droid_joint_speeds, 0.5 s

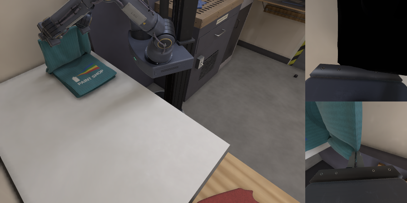R joints -42 46 -9 97 -56 91 39, 440 -148 272, 13 -84 -53, 30 -48 82, 3. L joints -16 47 -3 82 57 33 -9, 617 -67 272, 35 -76 -55, -23 50 -84, 4. Torso joints 571. Base. Camera 417 948 756, -25 -61 -75, -93 37 0

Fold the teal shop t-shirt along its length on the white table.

[-0.04, 0.10, 0.05, 0.00, 0.08, -0.03, 0.11, 1.00, 0.14, -0.03, 0.07, 0.15, 0.06, -0.04, -0.21, 1.00, 0.000, 0.000, 0.000, 0.000]
